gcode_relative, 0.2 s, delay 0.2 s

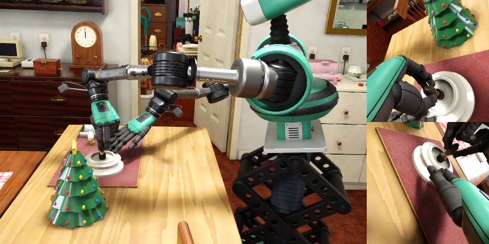R 496 164 22, 10 0 -99, 58 81 6, 29, tips 56 104 74, 26 144 96, 5 154 102, -18 145 97, -40 123 85. L 563 296 89, -1 0 -100, 71 -71 -1, 13, tips 15 -33 123, 23 -60 125, 7 -61 125, -10 -42 56, -22 -42 51. Base. Camera 55 1198 545, 25 -91 -34, -96 -28 4

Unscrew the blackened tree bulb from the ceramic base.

T1 G91 G1 X0.0 Y0.0 Z0.0 A0.0 B0.0 C0.0 S14.0
T1 M100 (middle) 0.2 1.5 0.2
T2 G91 G1 X0.0 Y0.0 Z0.0 A0.0 B-0.1 C-0.4 S8.7
T2 M100 (thumb) -3.5 31.0 13.9
T2 M100 (index) 2.5 -14.4 5.1
T2 M100 (middle) 1.1 -16.2 7.2
